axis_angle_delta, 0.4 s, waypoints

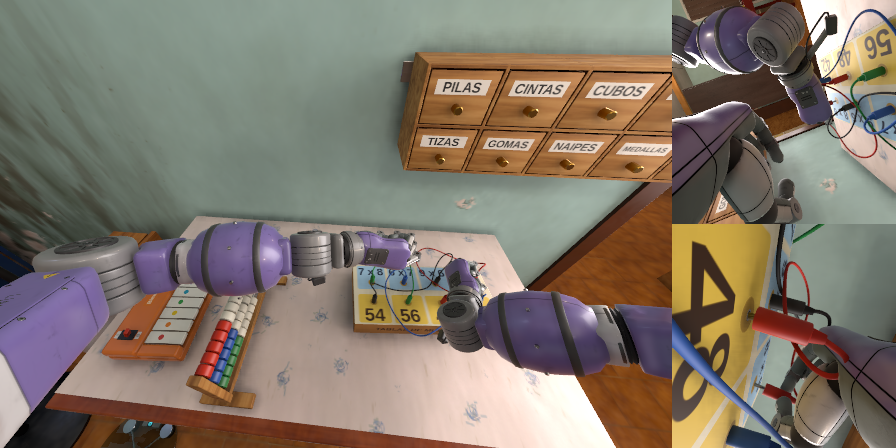R 514 -330 87, 38 -85 -37, 92 38 8, 0, tips 17 35 106, 19 55 109, 7 45 63, -10 44 56. L 500 -100 223, 85 -41 -32, 43 90 0, 11, tips 17 -28 106, 18 -66 108, 6 -44 74, -10 -40 66. Base. Camera 153 8 595, 72 7 -69, 9 -100 0

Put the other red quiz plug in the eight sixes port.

right position: -0.1 0.5 -0.8; rotation: 0.83 0.55 0.11 4.3; gripper: 0.1; thumb: 0.3 2.1 -1.3; index: 0.4 -2.0 -1.4; middle: 0.0 0.0 0.0; ring: 0.0 0.0 0.0
left position: 0.0 0.0 0.0; gripper: 1.1; thumb: 0.0 0.0 0.0; index: 0.0 0.0 0.0; middle: 0.0 0.0 0.0; ring: 0.0 0.0 0.0
base: 0.0 0.0 0.0
